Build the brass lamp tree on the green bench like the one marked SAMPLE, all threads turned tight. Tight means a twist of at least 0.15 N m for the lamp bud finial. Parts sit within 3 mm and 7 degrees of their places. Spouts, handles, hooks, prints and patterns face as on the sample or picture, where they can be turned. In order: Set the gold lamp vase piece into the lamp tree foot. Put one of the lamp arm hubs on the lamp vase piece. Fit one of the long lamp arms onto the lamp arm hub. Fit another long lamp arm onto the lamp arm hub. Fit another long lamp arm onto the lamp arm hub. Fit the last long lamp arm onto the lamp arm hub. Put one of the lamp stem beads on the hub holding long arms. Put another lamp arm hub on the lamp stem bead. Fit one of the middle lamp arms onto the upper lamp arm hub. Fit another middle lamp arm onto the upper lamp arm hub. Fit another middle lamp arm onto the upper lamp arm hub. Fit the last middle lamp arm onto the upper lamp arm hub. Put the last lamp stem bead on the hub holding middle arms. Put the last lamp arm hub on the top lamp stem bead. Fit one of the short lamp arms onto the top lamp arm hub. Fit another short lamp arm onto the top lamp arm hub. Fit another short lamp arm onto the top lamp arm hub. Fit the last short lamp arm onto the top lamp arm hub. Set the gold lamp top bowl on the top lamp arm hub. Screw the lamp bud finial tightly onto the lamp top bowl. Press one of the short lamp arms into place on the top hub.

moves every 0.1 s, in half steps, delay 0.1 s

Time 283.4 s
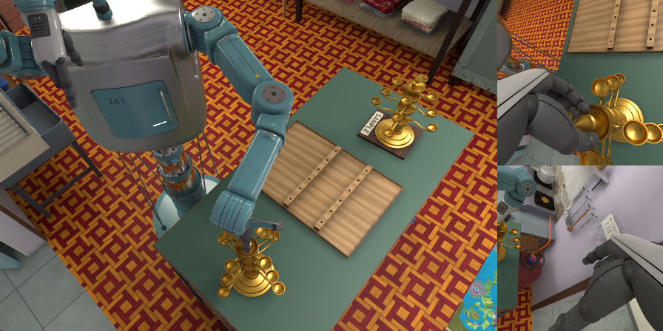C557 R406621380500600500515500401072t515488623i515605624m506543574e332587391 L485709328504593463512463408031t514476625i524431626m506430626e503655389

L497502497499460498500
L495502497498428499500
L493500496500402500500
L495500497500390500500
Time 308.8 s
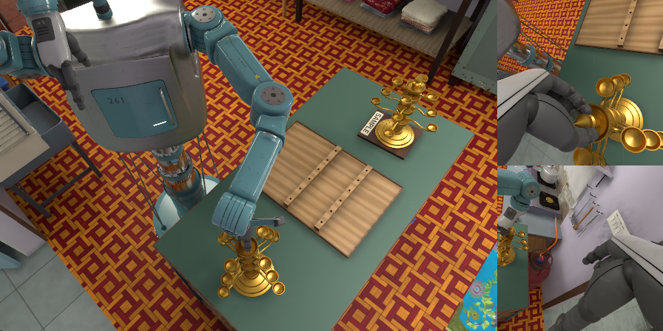C557 R411623382510599509512508401072t515488623i515605624m506543574e332589388 L485709328509593464525463411020t516471624i524437625m506435625e503656388

R549528517538516466500
R554526522547520463500
R559522526556526461500
R563518527564532459500
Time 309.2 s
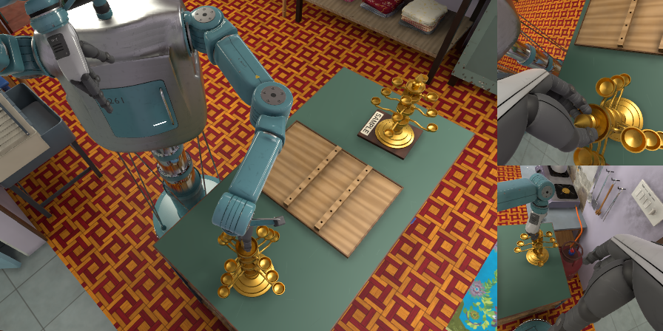C557 R423628387536587534505535406072t515488623i515605624m506543574e334596380 L485709328509593464525463410020t516471624i524437625m506435625e503656388

R567512528574536461500
R566502525584542462500
R565494521593546466500
R561486514603550471500
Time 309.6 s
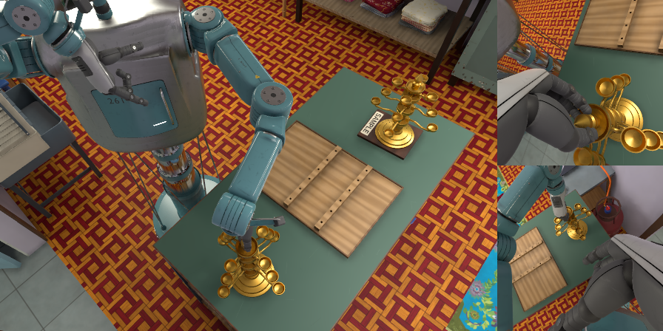C557 R438628393569545557499579439072t515488623i515605624m506543574e335606372 L485709328509593464525463410020t516471624i524437625m506435625e503656388

R559480503612552475500e507572458
R552476489620554482500e506580460
R548478473631552489500e505584464
R542480457638548495500e506588469
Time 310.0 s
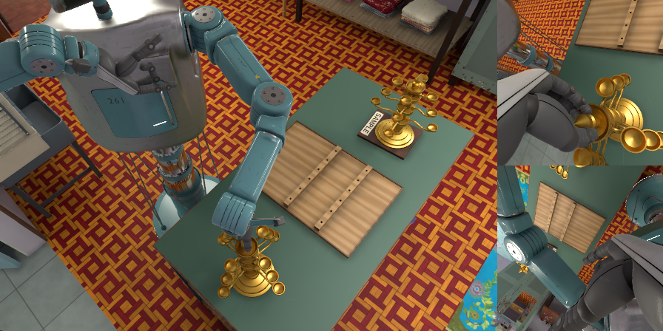C557 R451622392592489538505598518072t515488623i515605624m506543574e337622364 L485709328509593464525463410020t516471624i524437625m506435625e503656388

R535488443643544498500e505588474
R528498431646540501500e503590480 Lt498477492e502498501
R523512419650536502500e502592486
R517524411652530502500e500592492
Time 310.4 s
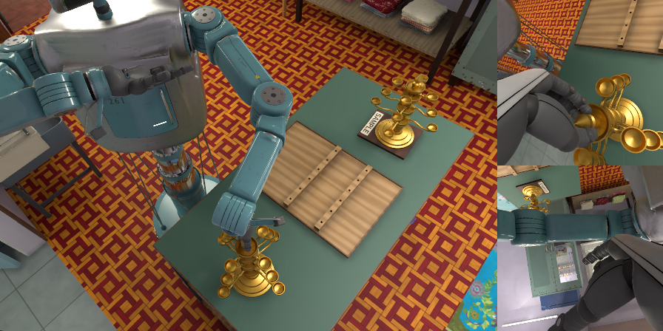C557 R459620377596476484524535591072t515488623i515605624m506543574e338640359 L485709328509593464525463411020t515471624i524437625m506435625e503655388

R512540408653526500500e501594498
R506558406652524496500
R499572409649522493500
R494584412643522490500e498586514
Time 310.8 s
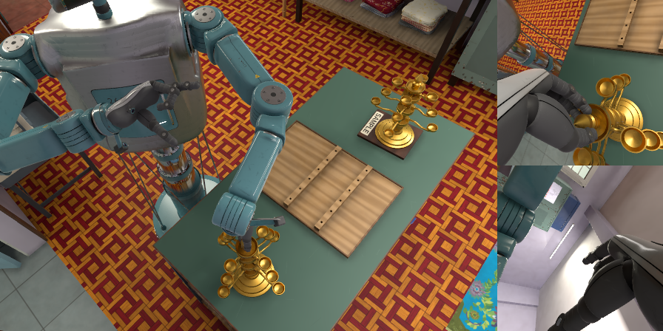C557 R461631357589512457540436566072t515488623i515605624m506543574e339660360 L485709328509593464525463411020t515471624i524438625m506435625e503655388

R490596419638522486500e497580518
R486604428631522482500e498576522
R483610438622524482500e498570524
R478610449612526482500e499564527
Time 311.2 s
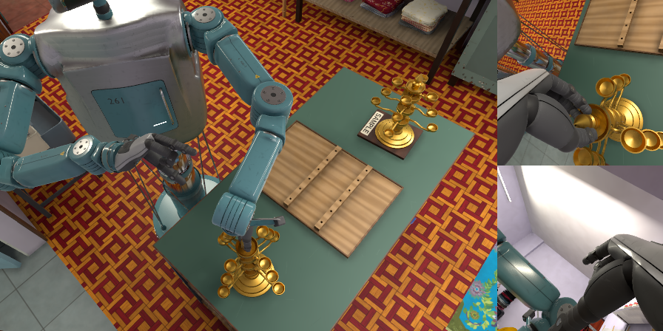C557 R458653341587541471534409476072t515488623i515605624m506543574e338676364 L485709328509593464525463410020t515471624i524438625m506435625e503655388

R476612459603528484500e499560527
R475610469593530483500e499554527
R474604479583530484500e499546527
R474594487571528488500e497540526
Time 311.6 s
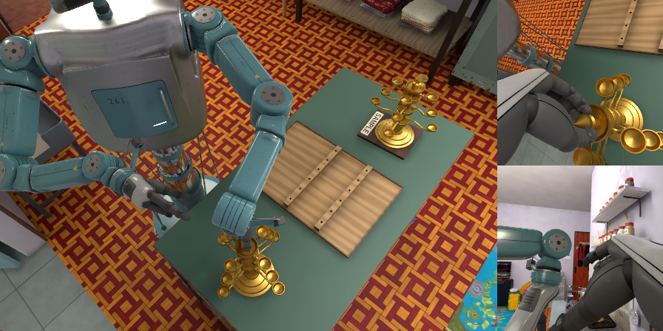C557 R454676333588545486513448416072t515488623i515605624m506543574e338687370 L485709328509593464525463410020t515471624i524438625m506435625e503655388

R475584492561524489500e498534524
R476574496550522490500e497528520
R480560499539520494500e498522516
R485546500530516497500e499516510
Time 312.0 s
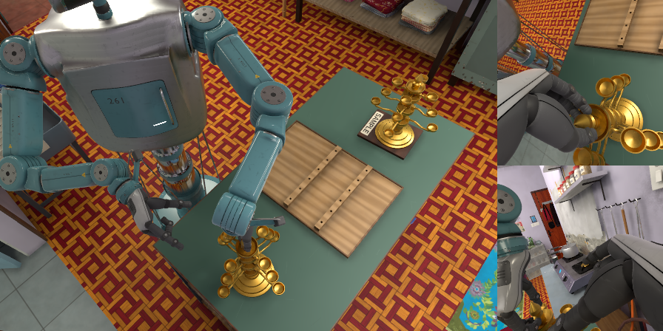C557 R449693332590542489494487401072t515488623i515605624m506543574e337694374 L485709328509593464525463410020t515471624i524438625m506435625e503655388

R491530502519510497500e500510506
R494514500511504499500e499504504
Re499500502
R498500499
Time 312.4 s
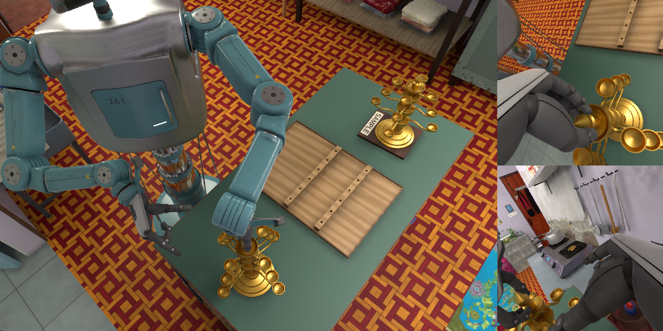C557 R447699332590542489487500401072t515488623i515605624m506543574e337695376 L485709328509593464525463410020t515471624i524438625m506435625e503655388

hold
hold
hold
R500500500
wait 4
Rt500501500i500495501 L496500499499500498500t500480493i498509497m500512495
Rt500506502i500490502 L496498499499498498500t500491498i499504499m500505498
Rt500512501i500490501 L494498498499484498500t500501500i500499500m500499500
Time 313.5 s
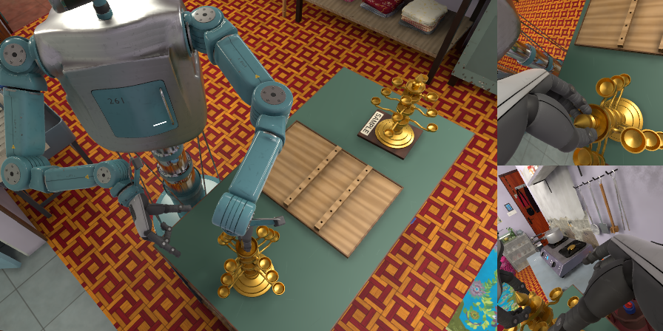C557 R447699332590542489488500401069t515489623i515602624m506543574e337695376 L485709328510593464525463411020t515471624i524438625m506435625e503655388

Rt500514501i500493501 L494498498499462498500
Ri500495500 L492496498498428499500t500501500i500499500m500498500
Rt500503500i500496500 L493496496498400499500t500502500i500499500m500497500
Rt500502500i500496500 L495498495500388500500t500503500i500497500m500496500e511502507
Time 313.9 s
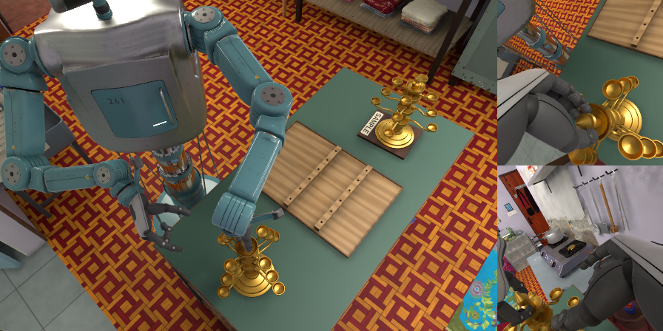C557 R447699332590542489488500401050t515503625i515592626m506543574e337695376 L484709328523592470555462426024t515474625i525435626m506433625e503657389

Rt500509500i500490500m500500497 L498500493500386500500m500498500
Rt500503500i500497500m500500499 L500500494500386500500
R502500501t500498500i500502500m500500501 L500500494500388500500i500498500
R517502498 L500500494500388500500i499499500e526500519
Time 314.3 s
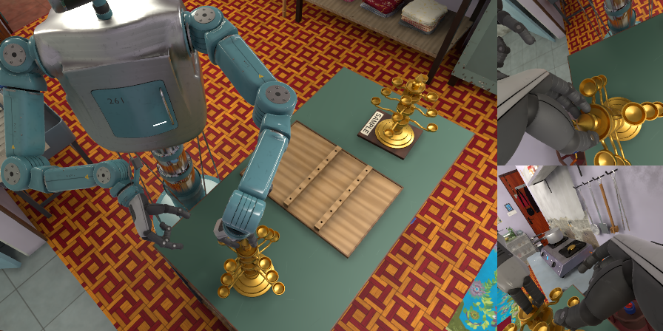C557 R447699332590542489488500401042t515507625i515586626m506543573e337695376 L484709327538592496592461490029t515476624i525432626m506430625e507657391

R534506496m500500501 L502500492499386502500
R549516494500502500500 L506500493496386507500
R562528493e561506505 L507500496491386512500
R574540492e572506510 L508500500482386514500
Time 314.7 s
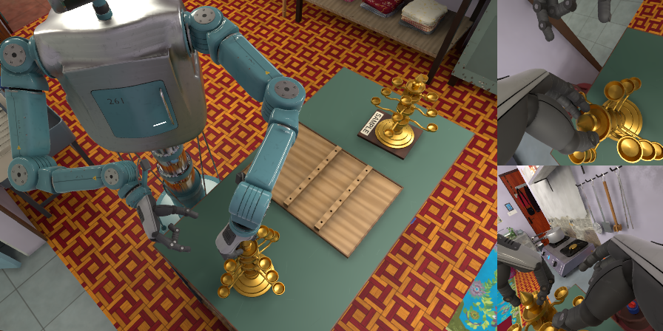C557 R455701331590542488487500401048t515503625i515590626m506543575e347696376 L485709327527593523571465561030t515476624i524431626m506430625e514658397

R579544490e579504514 L507500504476386514500
R577544491e577498514 L505500505471388509500e542520552
R572538492e571484506 L503498505470390505500
R562530493e564474500 L501498504471390499500
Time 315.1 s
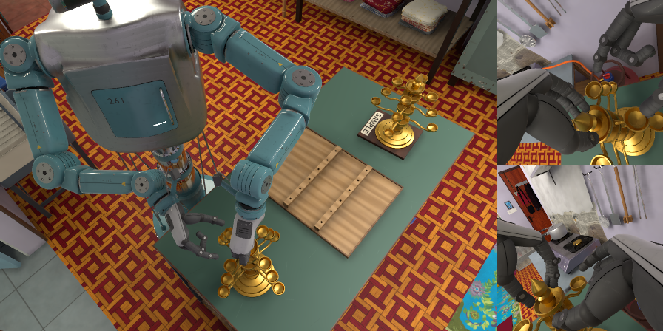C557 R471710329590542488487500401048t515503625i515590626m506543575e363695378 L485709328502599517504483599030t515476624i524431626m506430625e522661407

R551524493e556472500 L499498504475390493500
R541520494e546474499 L498500501483406494500
R530516495e535476499 L498500499493430496500
R517508496e521484499 L500500500499460498500
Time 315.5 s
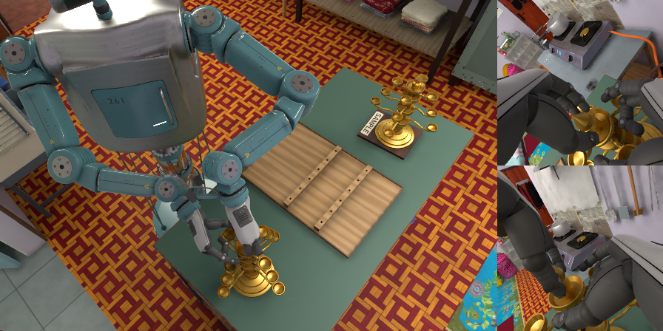C557 R481715328590542488487500401048t515503625i515590626m506543575e373690378 L485709328499600500438499578030t515476624i524431626m506430625e518664402

hold
hold
hold
hold
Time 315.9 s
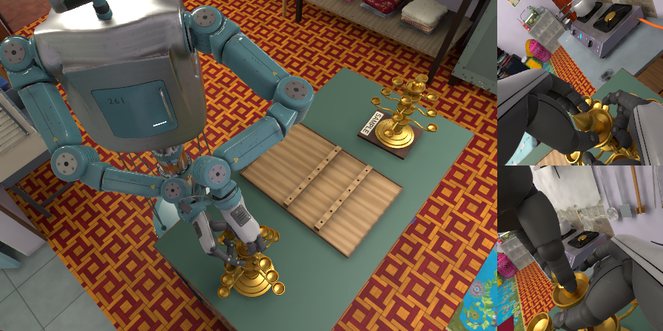C557 R483716328590542488487500401048t515503625i515590626m506543575e374689378 L485709328499600500429499571030t515476624i524431626m506430625e516664401

Rt500503500i500496500 Lt500494500i500506500m501505500
R502500501t500509500i500490500 L501502498
Rt500510500i500489500 Li500506500m500505500
Rt500510500i500489500 Li500506500m500505500
Rt500509500i500500499 Lt500501500i500506500m500505500
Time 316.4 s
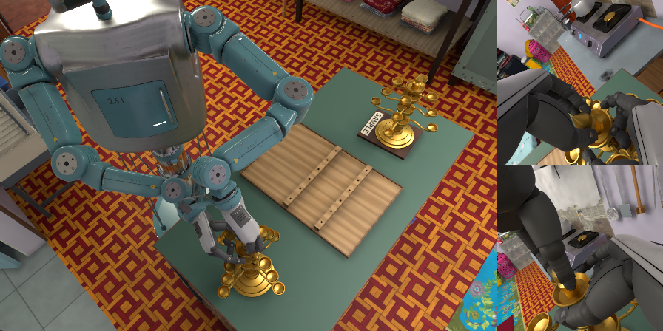C557 R483716328590542488487500401036t515511625i515581626m506543575e374689378 L485709327499600500429499571020t515472625i524437626m506436625e516664400

Rt500508499i501490499m500500498 Li500506500m500505500
R500500500t501519497i502478496m500500497 Lt501494499i500504499m500503499
Rt502528494i503467492m500500497 Lt502482495i498509496m499507496
Rt502529494i503469492m500500497 L499502502500506500500t503471490i497513494m499512494
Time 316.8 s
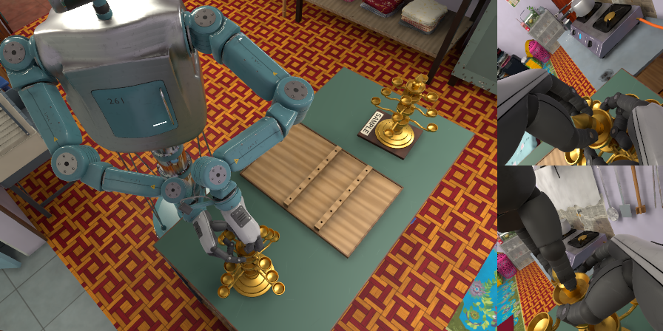C557 R483716328590542488487500401033t515513625i515579625m506543572e374689378 L485709327499600500429499571016t515471625i524441626m507439626e516664400

Rt502532492i504467491m500500497 L499502502500516500500t503469487i497515493m499514492
Rm500500497 L499504502500528500500i497515494m499515493
Rm500500497 L499508502500538500500
L500510500500550500500i497513495
